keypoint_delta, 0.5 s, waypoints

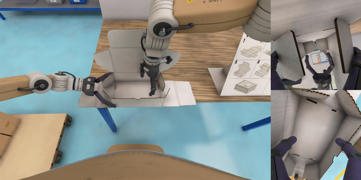R 51 445 317, -6 100 1, 33 3 -94, 89, tips 0 -52 146, 0 53 147. L -96 492 317, 93 37 9, -3 -17 98, 126, tips 0 83 139, 0 -84 139. Base. Head 0 57. Camera 536, 0 84 54, 100 0 0

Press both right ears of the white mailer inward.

R607472501465484487410491527t500511495i500485491 L501501500500500500499500500t500483507i500528510 B500500500
